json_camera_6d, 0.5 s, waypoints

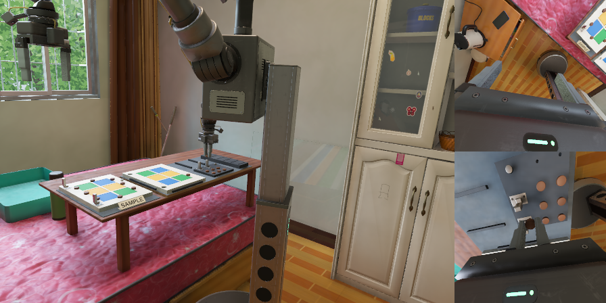R -112 16 1783, -5 97 23, 78 19 -59, 20. L -451 -189 789, -5 97 24, 29 -21 93, 110. Base. Camera 1337, 5 -97 -24
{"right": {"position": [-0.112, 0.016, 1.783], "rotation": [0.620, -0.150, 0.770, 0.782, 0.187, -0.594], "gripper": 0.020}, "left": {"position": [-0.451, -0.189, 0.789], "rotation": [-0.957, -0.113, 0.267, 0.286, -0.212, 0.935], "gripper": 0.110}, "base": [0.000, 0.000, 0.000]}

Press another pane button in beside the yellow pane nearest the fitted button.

{"right": {"position": [-0.268, 0.046, 1.692], "rotation": [0.621, -0.151, 0.769, 0.782, 0.186, -0.595], "gripper": 0.000}, "left": {"position": [-0.451, -0.189, 0.788], "rotation": [-0.957, -0.114, 0.266, 0.285, -0.213, 0.934], "gripper": 0.110}, "base": [0.000, 0.000, 0.000]}
